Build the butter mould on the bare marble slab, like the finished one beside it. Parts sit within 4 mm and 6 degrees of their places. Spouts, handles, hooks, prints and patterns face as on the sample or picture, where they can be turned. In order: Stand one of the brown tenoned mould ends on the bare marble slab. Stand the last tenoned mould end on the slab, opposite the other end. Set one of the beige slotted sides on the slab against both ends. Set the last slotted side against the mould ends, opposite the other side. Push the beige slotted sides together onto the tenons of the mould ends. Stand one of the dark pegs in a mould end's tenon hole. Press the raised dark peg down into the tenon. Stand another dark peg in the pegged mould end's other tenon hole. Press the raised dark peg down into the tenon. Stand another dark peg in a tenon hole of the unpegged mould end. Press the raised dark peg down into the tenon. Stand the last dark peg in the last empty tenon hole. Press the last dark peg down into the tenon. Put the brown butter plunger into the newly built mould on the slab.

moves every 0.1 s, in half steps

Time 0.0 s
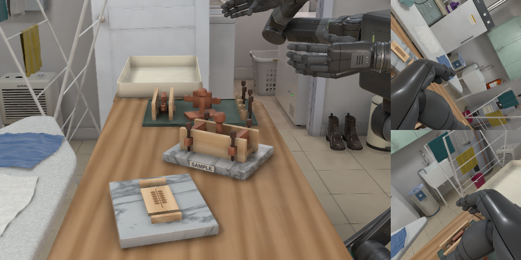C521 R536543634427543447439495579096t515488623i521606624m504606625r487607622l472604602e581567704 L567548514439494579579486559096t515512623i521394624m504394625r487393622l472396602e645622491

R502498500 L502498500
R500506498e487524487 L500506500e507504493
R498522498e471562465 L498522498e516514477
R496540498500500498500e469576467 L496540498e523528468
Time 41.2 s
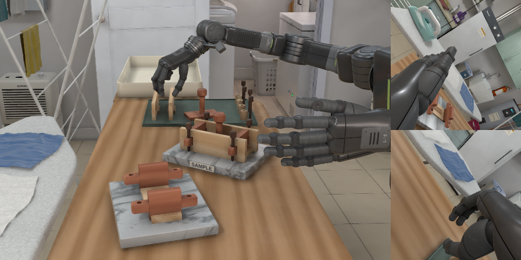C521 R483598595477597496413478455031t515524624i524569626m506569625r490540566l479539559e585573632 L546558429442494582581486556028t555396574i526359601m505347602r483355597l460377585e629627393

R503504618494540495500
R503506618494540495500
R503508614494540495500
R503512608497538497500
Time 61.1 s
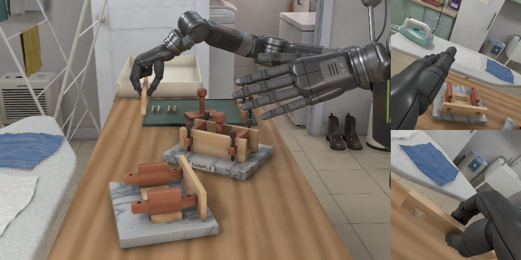C521 R468591569481598498402481489007t516535624i523557625m506556625r490543556l478542550e563573617 L539557456454558567586509551028t555396574i526359601m505347602r483355597l460377585e601594387

R499494379500494500500 L490496555459504489500
R499496381 L490502555461504489500
R499496381500496500500 L490510555462506491500e449436539
R499496381500494500500 L490520557462506491500e463426530
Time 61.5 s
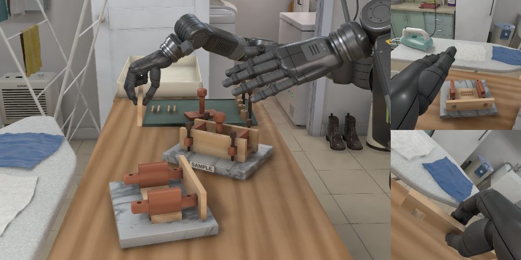C521 R467591548482598498403481487007t516535624i523557625m506556625r490543556l478542550e553573606 L537559465460575553588515546028t555396574i526359601m505347602r483355597l460377585e589581394

R499496381500494500500 L490532555462506491500e476418524
R499496379500494500500 L490544555459504489500e478422523
R499500381500496500500 L491564553461504489500e474442537
R497500382500496500500 L490582551464504490500e469472543
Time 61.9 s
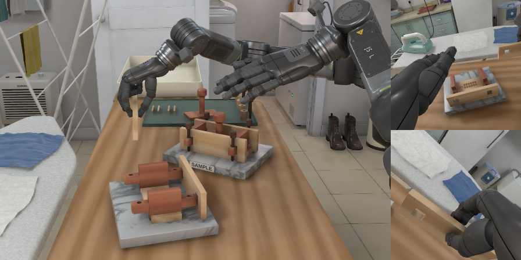C521 R466591522482598497403482483007t516535624i523557625m506556625r490543556l478542550e545572591 L535571477468590529591520537028t555396574i526359601m505347602r483355597l460377585e584566400

R497500382500496500500 L491598547466504492500e472482540
R499502381501494502500 L493604538469504493500e474498537
R501504380499494502500 L497610530473504494500e476518537
R499506381 L499614523477504494500e478538532
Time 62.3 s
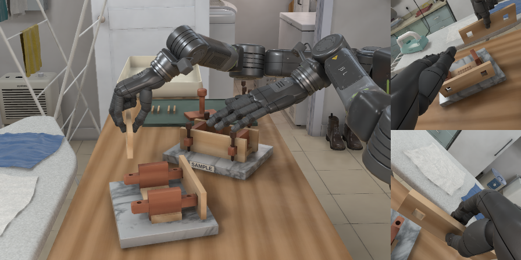C521 R465592499482598496404482480007t516535624i523557625m506556625r490543556l478542550e540571573 L533592483474596510593522530028t555396574i526359601m505347602r483355597l460377585e578565408

R497506382500496500500 L499614517480502496500e482544529
R499512381500494500500 L500612513482502495500e485546526
R501516385 L501600510484502495500e488542522
R500522391499496502500 L500586506488502495500e493538517
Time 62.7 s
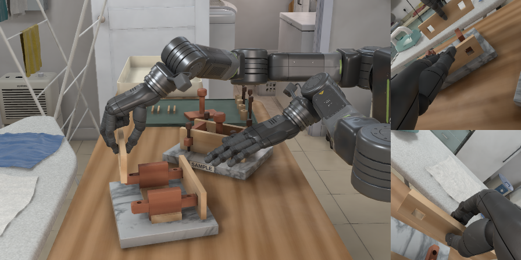C521 R464595476483598496404482477007t516535624i523557625m506556625r490543556l478542550e539570552 L533613485477597499594522526028t555396574i526359601m505347602r483355597l460377585e575574413

R499532408501496502500 L502572506491502499500e496534514
R499548435 L502560501493500498500e497530509
R500556466 L498546501496500499500e498522507
R503556489 L487532498
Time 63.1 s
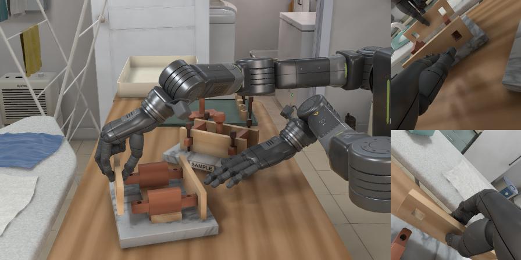C521 R464605465482598496405482475007t516535624i523557625m506556625r490543556l478542550e541572538 L532625485478597495594522525028t555396574i526359601m505347602r483355597l460377585e574580415

R502542499 L483516499
L491506498
R502504501
hold
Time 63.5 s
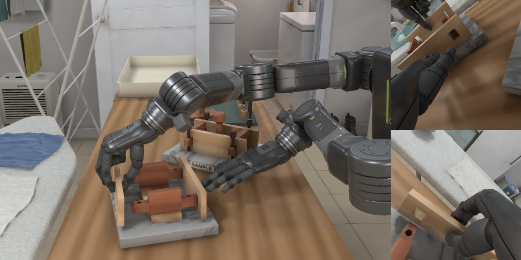C521 R464609464482598496405482475007t516535624i523557625m506556625r490543556l478542550e541576538 L530627485478597495594522525028t555396574i526359601m505347602r483355597l460377585e574581415

hold
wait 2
R503496503
L502496501
hold
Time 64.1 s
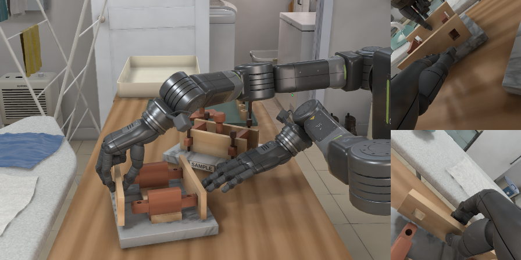C521 R464609465482598496405482475007t516535624i523557625m506556625r490543556l478542550e541576539 L530627485478597495594522525028t555396574i526359601m505347602r483355597l460377585e574581415

R502498501
hold
hold
R505502503501496496500 L500498500498500501500
R507508504502494493500 L498498499
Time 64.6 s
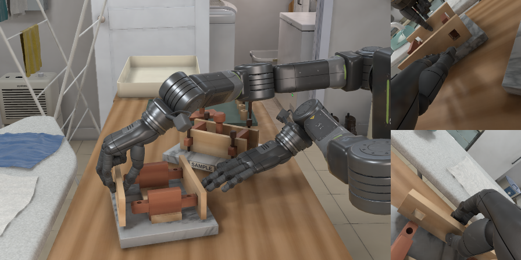C521 R465610465484599496405483474007t516535624i523557625m506556625r490543556l478542550e541576539 L530626485478597494594523525028t555396574i526359601m505347602r483355597l460377585e574581415

R509512503504494493500 L494498500
R511512503504494493500 L493498498
R511506503t500515495i499493498 L493498498
R512500505 L493498498500502500500
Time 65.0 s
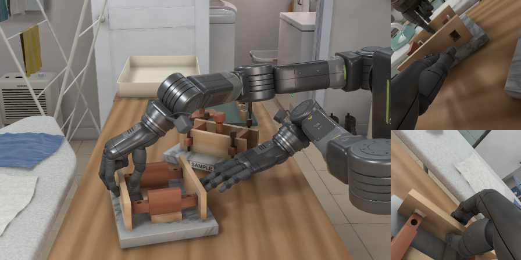C521 R466612465488599497405487471007t515535624i523557625m506556625r490543556l478542550e541577539 L529627484478597494594523525028t555396574i526359601m505347602r483355597l460377585e574580415

R514498504499500498500 L491498499
R514498504 L491498498
R516498504 L489498497
R520498504 L486498496
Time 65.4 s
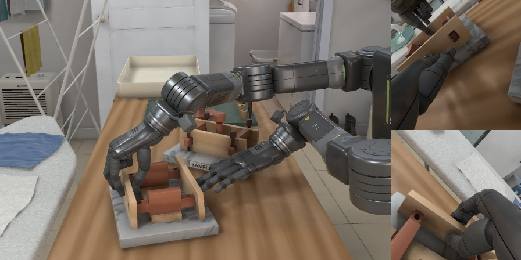C521 R469612466489599497405488471007t515535624i523557625m506556625r490543556l478542550e540577541 L526627484478597494594523524028t555396574i526359601m505347602r483355597l460377585e574580415

R523498506 L484498496
R523498506 L484498496
R521498506e498498515 L484498496
R523498506e498496515 L484498495
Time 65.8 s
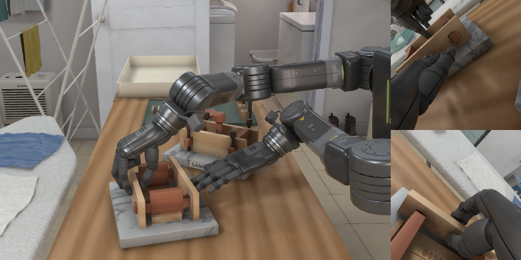C521 R473612467488599497405488471007t515535624i523557626m506557625r490543556l478542550e540578545 L523626483478597494594523524028t555396574i526359601m504347603r483355597l460377585e575580415

R523498508 L484498495
R523498506 L484498495
R518498505 L486498496
R518498503 L486498496
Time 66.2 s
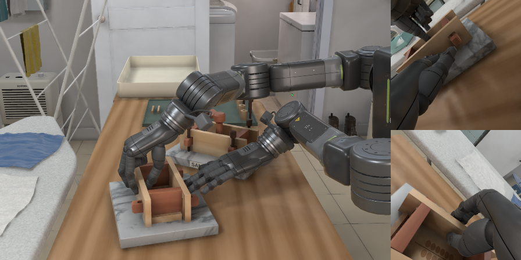C521 R475612468488599497405488471007t515537623i524559626m506559626r490543556l478542550e539578548 L520626482478597494594523524028t555396574i526359601m504348604r483355597l460377585e575580415

R515500502t500512496i499490497m500491496 L489498497m500498498
R515500502t500510497i498487496m500488495 L491500497
Rt500508497i498486495m499486494 L491502497m501496496
Rm499487494 L494502495m502495494
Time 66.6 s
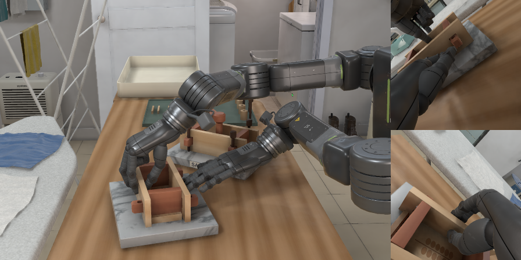C521 R476612469488599497405487471007t515540623i525562627m507562627r490543556l478542550e539578549 L519626482476597494594525524026t555396574i526359601m503351607r483355597l460377585e575580415

R505502496t500506497i498486495 L506502498m502494494
R498502494m499486493 L520502502m502493493
R494500495i497485495m499486494 L527500506m501493492e500496500
R496500495t501510497i497488496m499489495 L530496508
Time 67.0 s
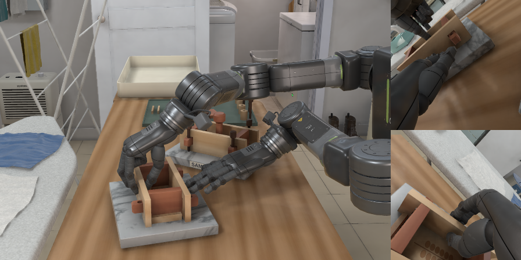C521 R475612468489599497405488471007t515536623i524557626m507557625r490543556l478542550e539578548 L522627483477597494594523524029t555396574i526359601m505345600r483355597l460377585e575580415

Ri498490497m499491496 L522496504m500499499
R499500498t502513496i498492497 Lm499500500
hold
hold
R502498499
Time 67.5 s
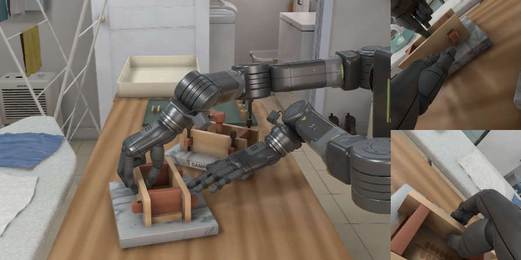C521 R475612468489599497405489471007t515535623i523557626m506557625r490543556l478542550e539578547 L524627483478597494594522524029t555396574i526359601m504345600r483355597l460377585e575580415

hold
hold
hold
R502496499
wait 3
Rm500492496 L502498501
R502498501t501506498i500496498m500496498
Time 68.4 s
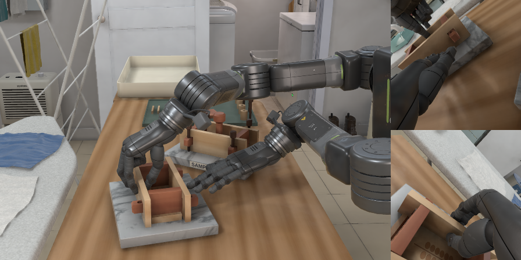C521 R475612468489599497405488471007t515535624i523557626m506557625r490543556l478542550e539578547 L524626483478597494594523524029t555396574i526359601m504345600r483355597l460377585e575580415

Rt500499500i500501500m499500500
Rm500501500
Rt500498500i499501500m500502500
Rt500498500i500502500m500502500
Rt500497500i500503500m500503500
Rt500491501i500510500m500510500r500499502l500499501
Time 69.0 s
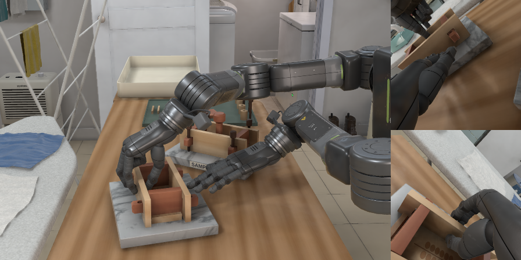C521 R475612468489599497405488471013t515532624i523560626m506560626r490543556l478542550e539578547 L524627483478597494594523524029t555396574i526359601m504345600r483355597l460377585e575580415

Rt500493501i500509500r500498506l501498505
Rr500498505l500498504
Rr500497504l501498506
Rr500499505
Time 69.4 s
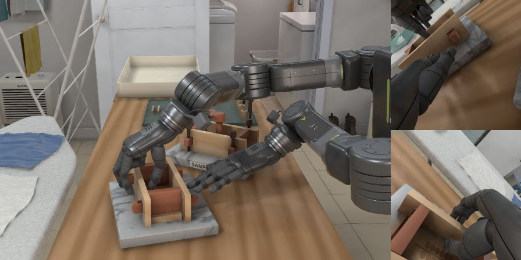C521 R475612468489599497405488471029t515525625i523569626m506569626r490540561l478540555e539578547 L524627483478597494594523524029t555396574i526359601m504345600r483355597l460377585e575580415

Rl501500504
Rr500501503l500500502
hold
R502486501r500500501
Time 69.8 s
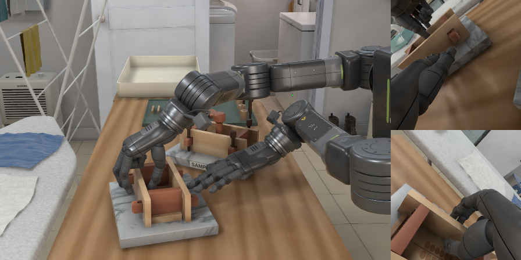C521 R475612468489599497405488471030t514525625i523569626m506569626r490540565l478539559e539578547 L524627483478597494594523524029t555396574i526359601m504345600r483355597l460377585e575580415

R502468501
R502450501
R502442501
R504446499
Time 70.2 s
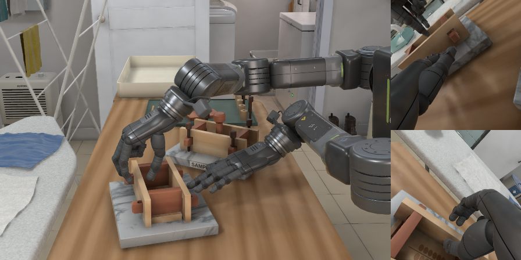C521 R475605468489599497405488471030t514525625i523569626m506569626r490540566l478539559e539574547 L524627483478597494594523524029t555396574i526359601m504345600r483355597l460377585e575580415

R502454499
R502470501
hold
hold
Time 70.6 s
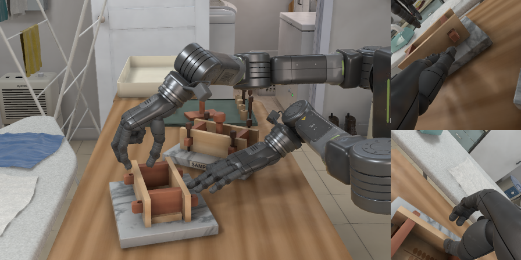C521 R475598468489599497405488471030t514525625i523569626m506569626r490540566l478539559e539571546 L524627483478597494594523524029t555396574i526359601m504345600r483355597l460377585e575580415

R502498499
hold
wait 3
Rt500498500i500502500m500499499
Rt500490502i499512502m500489492
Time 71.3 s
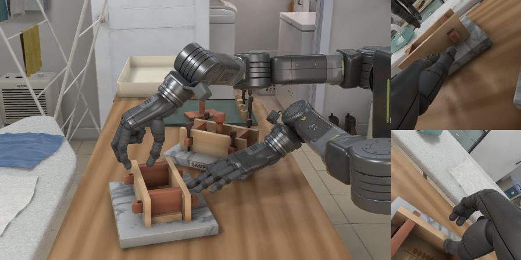C521 R475598468489599497405488471031t514524625i523571626m506568625r490540566l478539559e539571546 L524627483478597494594523524029t555396574i526359601m504345600r483355597l460377585e575580415

Rt500477501i496522501m499480477
Rt501470499i496530498m500477460
Rt501473497i495522497m501486460
Ri495514497m501496475
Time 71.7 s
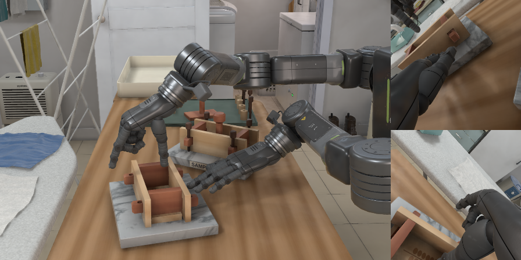C521 R475598468489599497405488471066t515492624i518602625m506543581r490540566l478539559e539571546 L524627483478597494594523524029t555396574i526359601m504345600r483355597l460377585e575580415

Rm500500489
hold
Rt500503501
R507490510t500510501i500495501
R512476526502500499500t500515501i500489502
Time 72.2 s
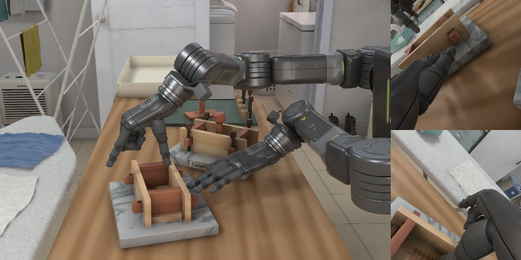C521 R475598468489599497405488470067t515492624i515604624m506544575r490540566l478539559e539571546 L524627483478597494594522524029t555396574i526359601m504345600r483355597l460377585e575580415

R521468550t500512500i500489501 L509492501
R530470570504500501500t500510499i500487500e495490573 L518486505
R538478589504500501500t500512500i500489500e498494590 L521472506
R543482602506500500500t500515500i500488500e503496599 L514458504
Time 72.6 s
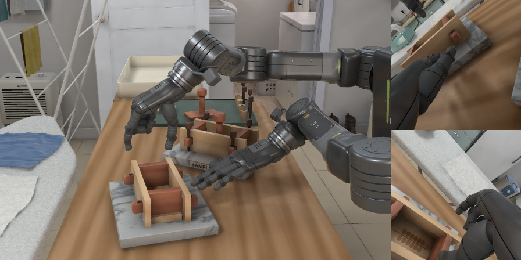C521 R480593481488599499405488470043t515508624i515588625m506544575r490540566l478539559e538569559 L526624484478597494594523524029t555396574i526359601m504345600r483355597l460377585e575579415

R547484607506500500500t500514500i500488500 L503438495499504502500
R547488607506502500500t500510500i500488500 L493428483499506502500
R547490607506502498500t500498500i500499500 L482422462501510504500
R547490607506500498500t500503499i500495499m500500499r500500499 L473428439502516506500e540462433
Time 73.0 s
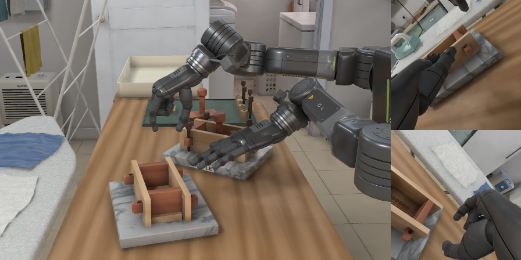C521 R489591502488599503405489471024t515521624i515575626m506544575r490540566l478539559e541570580 L525611481476597495595524520029t555396574i526359601m504345600r483355597l460377585e576573411

R547492607506500500500t500499500i500497500r500500501 L465440419501522510500e557472414
R548494609508500500500t500503500i500495500r500500501 L459454408502524512500e569486410
R547496607t500499500i500499500r500500501 L458470402502524512500e574504413
R545494607506500498500t500506499i500495499r500500499 L455482401502526512500e577510422
